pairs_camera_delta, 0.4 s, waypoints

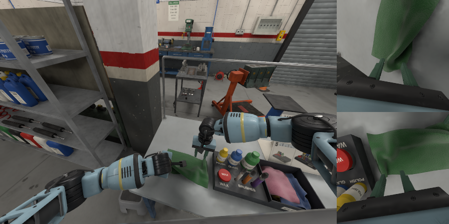R 180 245 632, -2 85 53, -96 -16 21, 39. L -4 285 619, 11 41 90, -22 90 -38, 45. Base. Camera 1455, 0 -79 -62

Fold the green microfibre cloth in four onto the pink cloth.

R: position x=-6 y=-6 z=-3 rotation rx=+0.0 ry=-0.1 rz=-0.1 | L: position x=+1 y=+6 z=+11 rotation rx=+0.0 ry=+0.1 rz=+0.0 | base forward=+0 left=+0 turn_left=+0.0
